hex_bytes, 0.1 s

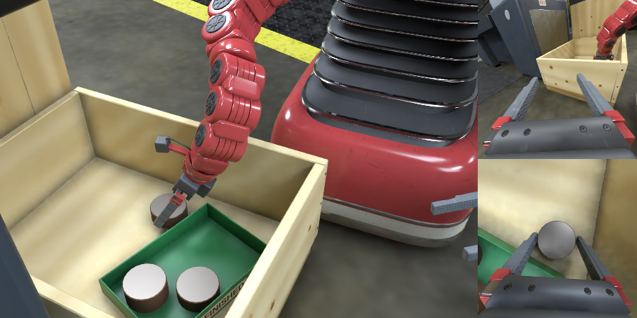R -149 684 677, -49 86 17, 32 -1 95, 80. L 293 481 430, -98 12 -13, -12 9 99, 80. Camera 791, -1 64 77, 100 1 0

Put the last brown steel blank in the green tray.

7FF7F6810800800800000800800800800800800000
